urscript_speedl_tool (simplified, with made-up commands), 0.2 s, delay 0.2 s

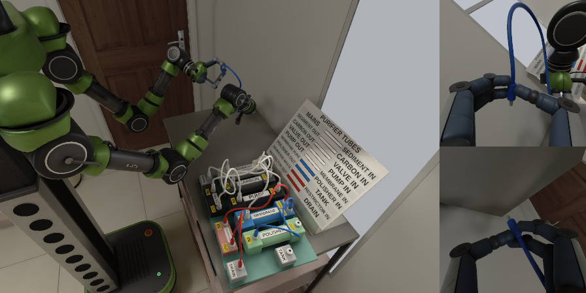R 99 679 949, -10 66 74, -94 -30 14, 0, tips 0 -7 126, 12 14 132, -12 -2 126. L 27 498 947, 95 -16 -29, -5 80 -60, 4, tips 0 10 125, 12 -10 130, -12 -12 131. Base. Camera 1757, 1 70 72, 100 -1 0

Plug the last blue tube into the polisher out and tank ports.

right: speedl(in_tool([-0.076, 0.018, -0.154, -0.17, 0.23, -0.06]), a=5)
right: rq_move(255)
right: set_thumb([0.000, 0.000, 0.000])
right: set_index([0.000, 0.000, 0.000])
right: set_middle([0.000, 0.000, 0.000])
left: speedl(in_tool([0.027, 0.016, -0.054, 0.17, -0.34, -1.08]), a=5)
left: rq_move(255)
left: set_thumb([0.000, 0.000, 0.000])
left: set_index([0.000, 0.000, 0.000])
left: set_middle([0.000, 0.000, 0.000])
set_base([0.000, 0.000, 0.00])
